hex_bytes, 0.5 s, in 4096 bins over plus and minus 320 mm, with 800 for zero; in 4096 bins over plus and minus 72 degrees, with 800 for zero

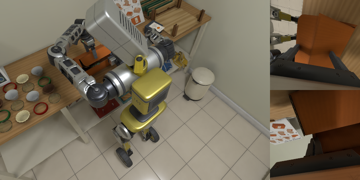R -178 892 926, -63 -1 78, -78 -2 -63, 3. L -282 855 855, 13 98 -16, -63 20 75, 103. Base. Camera 1007, 1 84 55, 100 -2 0

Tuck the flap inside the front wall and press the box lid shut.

7DC7D16EE7BA82879DA37800800800800800800117800800800
